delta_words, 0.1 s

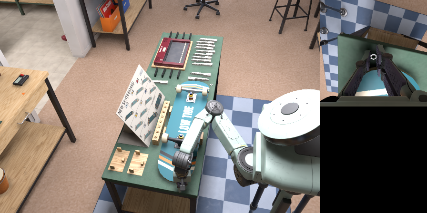R 21 1328 697, 0 100 0, -100 0 2, 12. Base. Camera 1346, -5 72 69, 100 7 0

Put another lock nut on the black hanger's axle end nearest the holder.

R up 22 tipaway 0 close 12 B500500500
